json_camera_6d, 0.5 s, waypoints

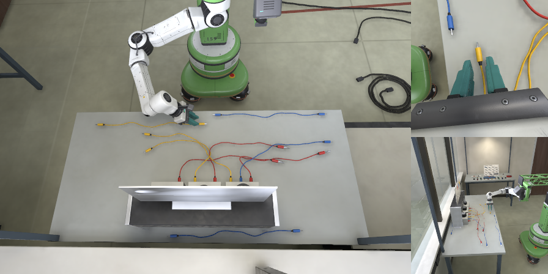R -50 -80 1272, 61 32 73, -1 92 -39, 24. Base. Camera 1181, -4 -39 -92
{"arm": {"position": [-0.050, -0.080, 1.272], "rotation": [0.792, -0.229, -0.566, -0.014, 0.920, -0.391], "gripper": 0.024}, "base": [0.000, 0.000, 0.000]}

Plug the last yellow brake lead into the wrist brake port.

{"arm": {"position": [-0.024, -0.069, 1.295], "rotation": [0.792, -0.231, -0.564, -0.010, 0.920, -0.392], "gripper": 0.024}, "base": [0.000, 0.000, 0.000]}
